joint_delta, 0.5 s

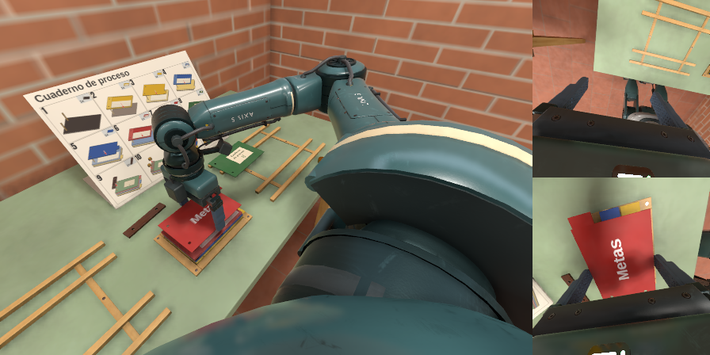R joints 87 60 -94 120 -94 86 -31, 386 -239 64, -1 0 -100, -100 -1 1, 109. L joints -9 121 42 119 -48 98 -133, 304 284 322, 0 0 -100, 0 -100 0, 110. Torso joints 353. Base. Head -54 43. Camera 78 -67 466, 43 -59 -68, -81 -59 0

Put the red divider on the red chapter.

R485496493495484486500495 B500500500
